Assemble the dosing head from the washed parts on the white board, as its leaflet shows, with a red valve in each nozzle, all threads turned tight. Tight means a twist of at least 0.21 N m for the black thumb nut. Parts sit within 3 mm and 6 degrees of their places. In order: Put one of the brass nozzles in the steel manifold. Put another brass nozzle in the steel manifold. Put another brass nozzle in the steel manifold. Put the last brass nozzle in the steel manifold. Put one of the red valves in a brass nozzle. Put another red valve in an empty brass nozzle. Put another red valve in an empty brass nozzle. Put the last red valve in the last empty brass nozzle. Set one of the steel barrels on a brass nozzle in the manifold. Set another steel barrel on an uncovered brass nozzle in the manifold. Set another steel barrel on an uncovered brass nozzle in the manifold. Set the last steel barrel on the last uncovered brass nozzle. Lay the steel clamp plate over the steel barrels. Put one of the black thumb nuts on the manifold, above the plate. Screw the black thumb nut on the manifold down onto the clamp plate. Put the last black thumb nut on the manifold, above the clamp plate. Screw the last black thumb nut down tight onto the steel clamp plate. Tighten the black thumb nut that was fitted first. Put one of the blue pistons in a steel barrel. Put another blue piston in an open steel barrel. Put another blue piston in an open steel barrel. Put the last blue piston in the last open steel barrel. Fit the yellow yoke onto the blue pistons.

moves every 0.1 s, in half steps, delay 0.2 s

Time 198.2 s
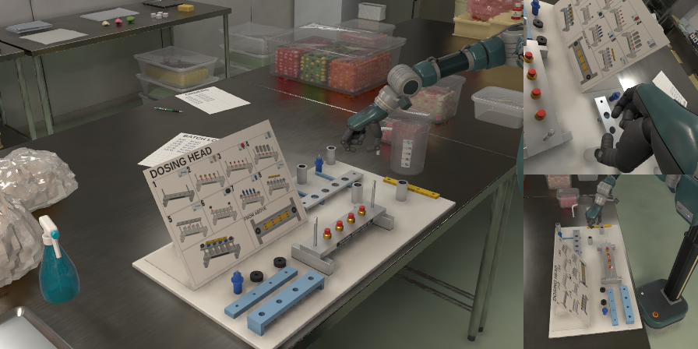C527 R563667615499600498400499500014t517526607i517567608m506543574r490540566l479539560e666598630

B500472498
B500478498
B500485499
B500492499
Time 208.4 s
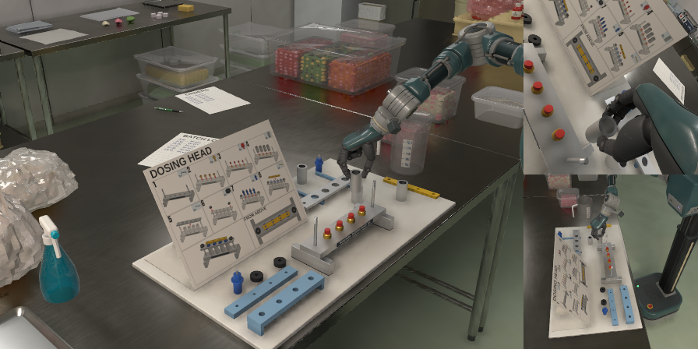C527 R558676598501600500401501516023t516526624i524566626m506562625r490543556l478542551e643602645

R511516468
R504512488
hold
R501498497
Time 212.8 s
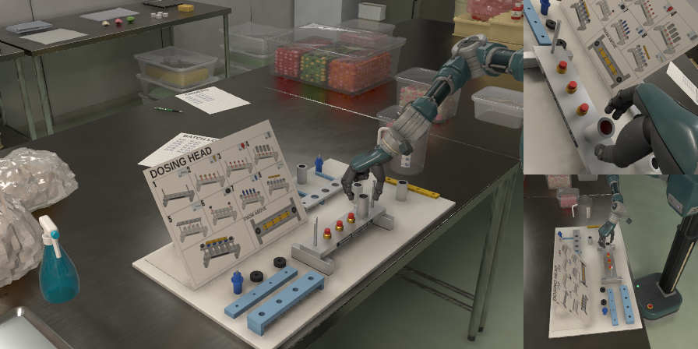C527 R560685588497600496401498513052t515513625i524580625m506579625r490542560l478540554e641610644

R536482536502500499500r500499503
R552500558l500499503e583480517
R566514574503500498500r500500502e603484515
R571518578r500501501e610486508
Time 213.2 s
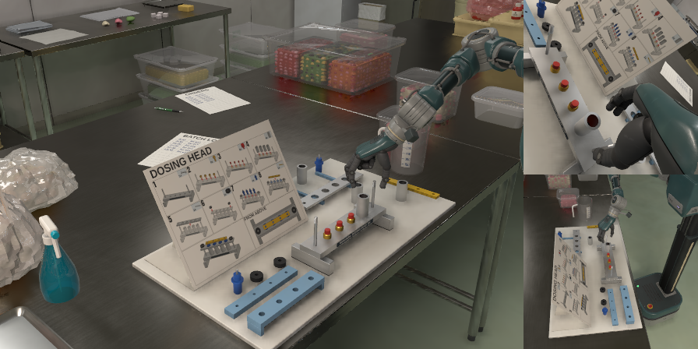C527 R565679593498600496401498513060t515509625i523584625m506584625r490540564l479539558e647606646

R572522580503500498500l500501501e608488500
R571522581503500498500
R571526581503500498500
R570526579503500498500
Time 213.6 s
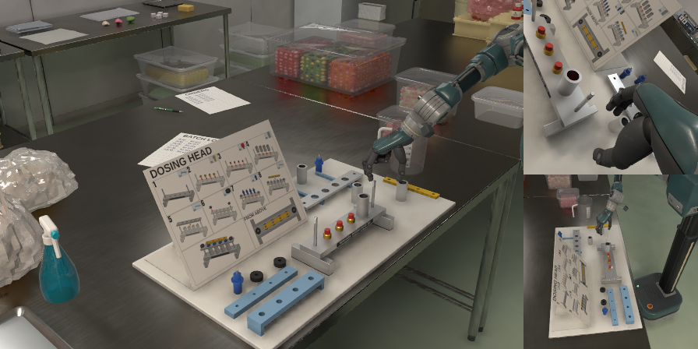C527 R580683610499600498401499513060t514509625i523584625m506584625r490540566l479539559e668603647

R564526571503500498500
R554526558
R535528537
R518526517
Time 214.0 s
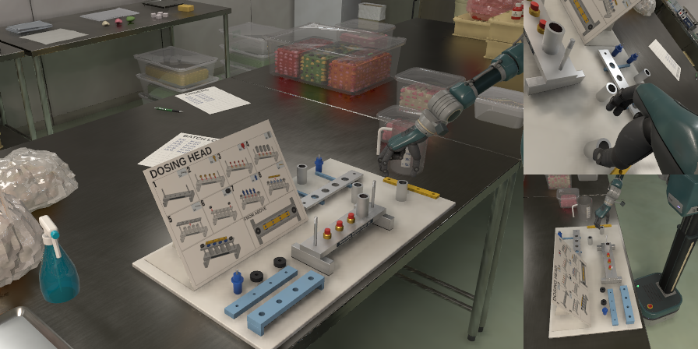C527 R594688626500600500401500513060t514509625i523584625m506584625r490541566l478539560e686601644

R507518503
R502506499
hold
hold
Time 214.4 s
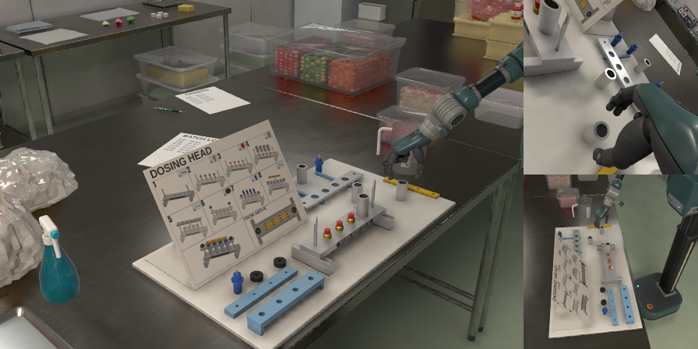C527 R597693630500600500401500513060t514509625i523584625m506584625r490541566l478539560e690602643

hold
hold
R499506498t501505500i500495500m500495500
R498516501
R498524501i500495500m500495500
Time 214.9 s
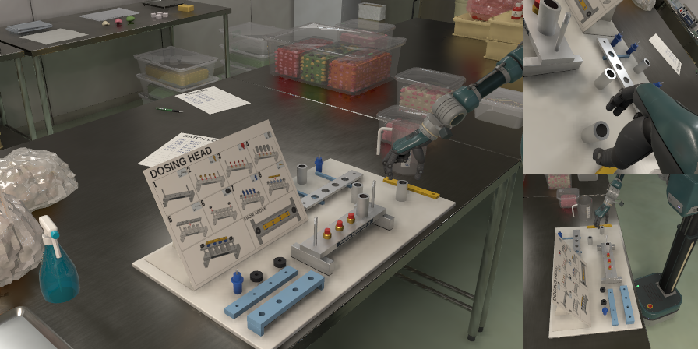C527 R597693630500600500401500513059t515509625i523584625m506584625r490541566l478539560e690602643

R500528500t500504500i500495500m500495500
R501526497t500504500i500495500m500495500
R502522496t500504500i500495500m500495500
R501514497t500504500i500495500m500495500
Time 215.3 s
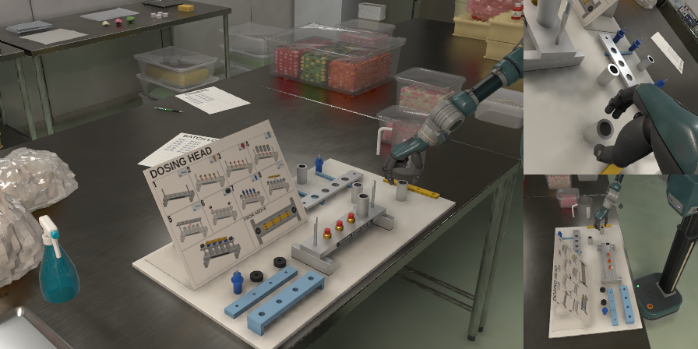C527 R597698631500600500401500513047t515515625i523577625m506577625r490541566l478539560e688603644

R501508497t500504500i500495500m500495500
Rt500504500i500495500m500495500
Rt500505500i500495500m500495500
Rt500505500i500495500m500495500
